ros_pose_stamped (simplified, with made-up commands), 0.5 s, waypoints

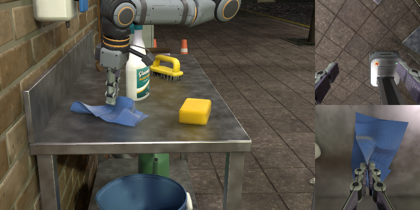R 502 -429 883, -6 -23 -97, 85 50 -17, 2. L 531 216 895, 0 0 -100, 0 -100 0, 106. Camera 1079 336 1168, -66 -68 -31, -72 70 0
right_pose: {position: {x: 0.5023, y: -0.4289, z: 0.8829}, orientation: {x: 0.489, y: 0.864, z: -0.117, w: 0.031}}
right_gripper: {position: 0.0019}
left_pose: {position: {x: 0.5309, y: 0.2158, z: 0.8952}, orientation: {x: -1.000, y: 0.000, z: 0.001, w: 0.001}}
left_gripper: {position: 0.1060}

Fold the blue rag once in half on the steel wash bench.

right_pose: {position: {x: 0.4929, y: -0.4428, z: 0.8643}, orientation: {x: 0.504, y: 0.856, z: -0.101, w: 0.052}}
right_gripper: {position: 0.0000}
left_pose: {position: {x: 0.5317, y: 0.2164, z: 0.8950}, orientation: {x: -1.000, y: 0.000, z: 0.001, w: 0.001}}
